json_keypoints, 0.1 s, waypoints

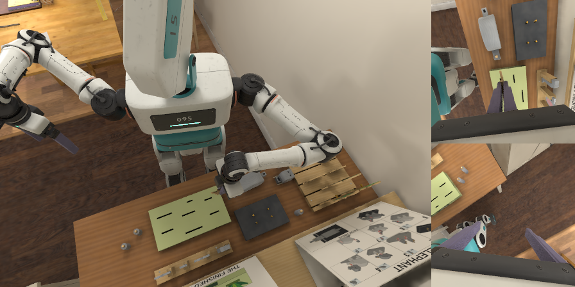R 130 -440 320, 0 0 -100, -48 -88 0, 128. L 333 104 157, 2 -11 -99, 98 21 0, 5. Base. Camera 543 21 1008, -44 9 -90, 16 99 3
{"right": {"points": [130.2, -439.7, 440.2, 165.6, -374.8, 320.1, 94.5, -504.7, 320.2]}, "left": {"points": [330.6, 116.7, 276.6, 344.8, 106.6, 157.2, 320.8, 101.4, 157.3]}, "base": [0.0, 0.0, 0.000]}

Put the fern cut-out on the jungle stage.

{"right": {"points": [129.4, -439.8, 440.1, 165.4, -374.7, 320.3, 94.3, -504.5, 319.8]}, "left": {"points": [324.1, 74.4, 276.6, 337.2, 61.7, 157.5, 317.6, 57.5, 157.5]}, "base": [0.0, 0.0, 0.001]}
